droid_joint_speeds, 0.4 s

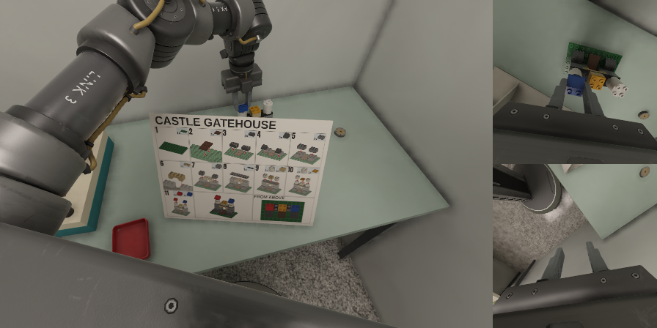R joints 155 45 -124 126 -80 44 -110, 379 -330 405, 0 0 -100, 100 2 0, 43. L joints 99 0 -132 45 -65 35 -6, 680 161 134, 0 0 -100, 57 -82 0, 30. Torso joints 741. Base. Camera 120 16 626, 56 13 -82, 23 -97 0

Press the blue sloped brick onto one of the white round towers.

[-0.01, 0.00, 0.00, -0.01, 0.00, 0.00, -0.01, 0.61, -0.05, -0.02, -0.02, -0.05, 0.03, 0.01, -0.01, 1.00, 0.000, 0.000, 0.000, 0.000]
